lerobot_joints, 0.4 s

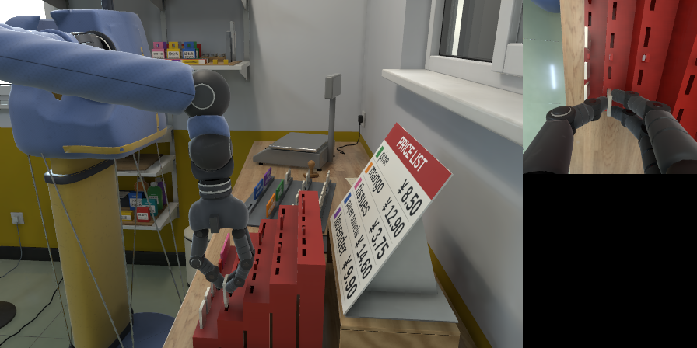R joints 110 74 -121 90 -74 5 95, 698 -712 133, 7 1 -100, 98 17 7, 0, tips 0 -12 176, 15 10 177, -15 9 177. Torso joints 835. Base. Camera 950 -1421 586, -23 92 -30, 97 24 -1
{"j1.pos": 110.3, "j2.pos": 74.0, "j3.pos": -121.0, "j4.pos": 90.0, "j5.pos": -74.2, "j6.pos": 4.6, "j7.pos": 95.4, "grip.pos": 0, "thumb_x.pos": 0.0, "thumb_y.pos": -12.4, "thumb_z.pos": 175.7, "index_x.pos": 15.2, "index_y.pos": 10.0, "index_z.pos": 177.3, "middle_x.pos": -15.2, "middle_y.pos": 9.5, "middle_z.pos": 177.4, "t1.pos": 835.0, "forward.pos": 0.0, "left.pos": 0.0, "turn_left.pos": 0.0}

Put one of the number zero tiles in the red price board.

{"j1.pos": 109.3, "j2.pos": 73.9, "j3.pos": -121.0, "j4.pos": 89.9, "j5.pos": -73.3, "j6.pos": 4.4, "j7.pos": 95.3, "grip.pos": 0, "thumb_x.pos": 0.0, "thumb_y.pos": 12.2, "thumb_z.pos": 162.5, "index_x.pos": 15.2, "index_y.pos": -8.7, "index_z.pos": 168.7, "middle_x.pos": -15.2, "middle_y.pos": -9.2, "middle_z.pos": 168.0, "t1.pos": 835.0, "forward.pos": -0.1, "left.pos": -0.1, "turn_left.pos": 0.0}
